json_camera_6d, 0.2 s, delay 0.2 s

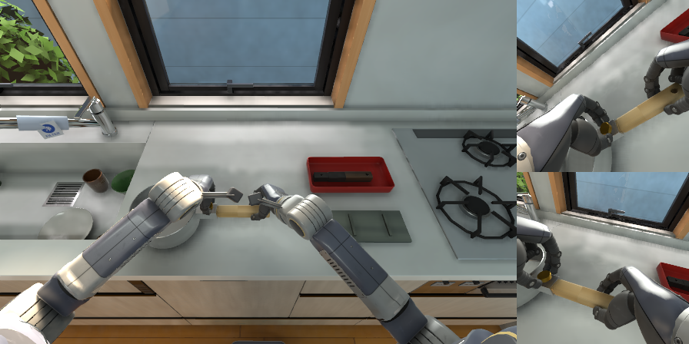R -10 106 704, -48 54 69, 3 -77 63, 23, tips 15 28 124, 23 66 125, 6 66 125, -10 43 56, -22 42 51. L -134 89 681, 0 64 77, 3 77 -64, 20, tips 15 -30 124, 24 -64 125, 6 -64 125, -10 -40 66, -21 -39 60. Base. Camera 671, 0 -64 -77
{"right": {"position": [-0.010, 0.106, 0.704], "rotation": [-0.874, -0.329, -0.356, 0.033, -0.773, 0.633], "gripper": 0.023, "thumb": [0.015, 0.028, 0.124], "index": [0.023, 0.066, 0.125], "middle": [0.006, 0.066, 0.125], "ring": [-0.010, 0.043, 0.056], "little": [-0.022, 0.042, 0.051]}, "left": {"position": [-0.134, 0.089, 0.681], "rotation": [1.000, -0.025, 0.017, 0.030, 0.769, -0.639], "gripper": 0.020, "thumb": [0.015, -0.030, 0.124], "index": [0.024, -0.064, 0.125], "middle": [0.006, -0.064, 0.125], "ring": [-0.010, -0.040, 0.066], "little": [-0.021, -0.039, 0.060]}, "base": [0.000, 0.000, 0.000]}

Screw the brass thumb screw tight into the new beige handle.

{"right": {"position": [-0.010, 0.106, 0.703], "rotation": [-0.874, -0.329, -0.356, 0.034, -0.773, 0.633], "gripper": 0.008, "thumb": [0.017, 0.049, 0.117], "index": [0.022, 0.057, 0.123], "middle": [0.006, 0.054, 0.120], "ring": [-0.010, 0.043, 0.056], "little": [-0.021, 0.042, 0.051]}, "left": {"position": [-0.134, 0.088, 0.682], "rotation": [0.899, 0.336, -0.282, -0.439, 0.689, -0.577], "gripper": 0.001, "thumb": [0.016, -0.050, 0.117], "index": [0.023, -0.054, 0.122], "middle": [0.006, -0.055, 0.121], "ring": [-0.010, -0.040, 0.061], "little": [-0.020, -0.040, 0.054]}, "base": [0.000, 0.000, 0.000]}
